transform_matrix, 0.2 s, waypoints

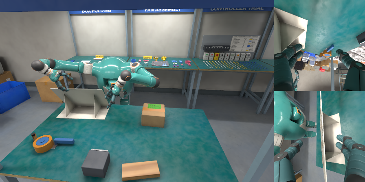R 427 -282 309, -38 53 -76, 87 -6 -49, 91, tips 0 -55 146, 12 54 147, -12 53 147. L 563 36 231, 5 -58 -82, 97 22 -9, 92, tips 0 55 146, 12 -54 147, -12 -54 147. Base. Camera 1424 246 765, -89 0 -46, 0 100 -1
right matrix: 0.303 0.872 -0.385 0.427 0.847 -0.062 0.527 -0.282 0.436 -0.486 -0.757 0.309; gripper: 0.091; thumb: 0.000 -0.055 0.146; index: 0.012 0.054 0.147; middle: -0.012 0.053 0.147
left matrix: -0.231 0.972 0.050 0.563 0.788 0.217 -0.576 0.036 -0.571 -0.094 -0.816 0.231; gripper: 0.092; thumb: 0.000 0.055 0.146; index: 0.012 -0.054 0.147; middle: -0.012 -0.054 0.147
base: 0.000 0.000 0.000

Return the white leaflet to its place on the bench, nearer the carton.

done
